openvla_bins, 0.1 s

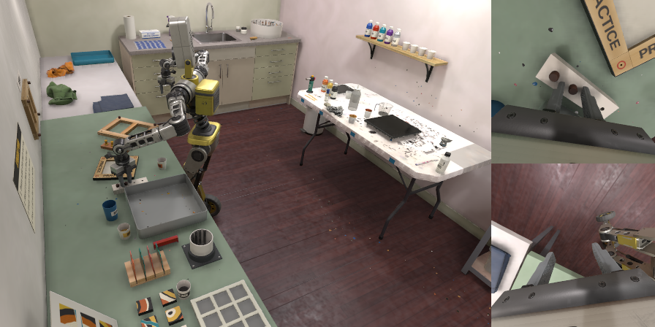R -562 -507 2426, -6 83 56, 95 22 -22, 70. L -594 95 1680, -7 83 56, 58 -42 69, 32. Base. Camera 1097, 6 -83 -56

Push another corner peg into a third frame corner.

128 128 128 128 128 128 163 128 128 128 128 128 128 0 128 128 128
